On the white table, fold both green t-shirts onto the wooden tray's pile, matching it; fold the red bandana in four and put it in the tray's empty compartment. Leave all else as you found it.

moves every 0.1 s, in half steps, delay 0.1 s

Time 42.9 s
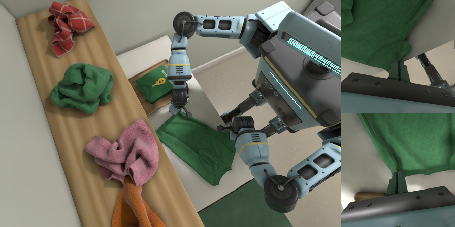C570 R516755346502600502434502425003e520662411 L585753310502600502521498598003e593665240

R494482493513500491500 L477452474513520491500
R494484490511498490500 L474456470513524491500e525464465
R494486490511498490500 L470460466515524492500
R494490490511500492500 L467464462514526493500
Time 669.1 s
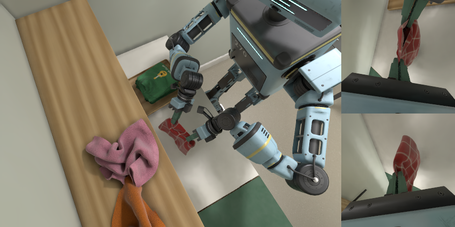C570 R506707315468575442563562546003e512697416 L521705295438576482563563545004e613664254

L502500501 B519473492
B516478494
B512484496
B507491498
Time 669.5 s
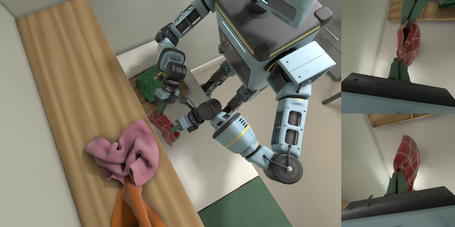C570 R492707324467575443564562544003e499697426 L507705304438576483564563544004e596664261

hold
hold
hold
hold
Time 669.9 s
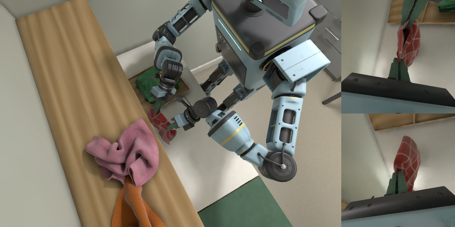C570 R488707327466575443564562544003e497697427 L503705306437576483565563544004e593664262

hold
hold
hold
hold
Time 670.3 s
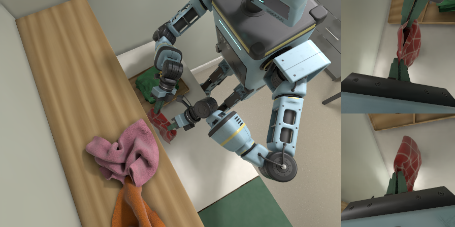C570 R488707327466575443564562544003e497697427 L503705306437576483565563544004e593664262

hold
hold
hold
hold
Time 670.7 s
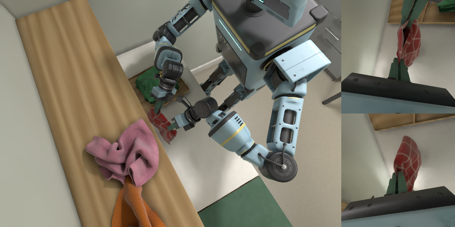C570 R488707327466575443564562544003e497697427 L503705306437576483565563544004e593664262

hold
hold
hold
hold
